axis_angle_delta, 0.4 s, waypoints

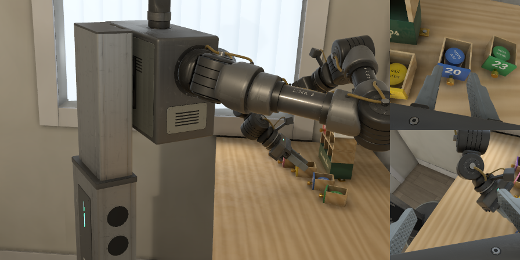R 391 -178 328, -10 78 -62, 99 12 -1, 110. L 539 -115 75, 62 -55 -56, -67 -75 0, 34. Base. Camera -558 -1207 693, 49 81 -32, 86 -51 4

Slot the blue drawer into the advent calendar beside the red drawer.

right position: 0.0 0.2 0.0; rotation: -0.98 0.13 0.16 0.1
left position: 1.7 -1.5 -5.7; rotation: -0.70 0.12 -0.70 0.2
base: 0.0 0.0 0.0
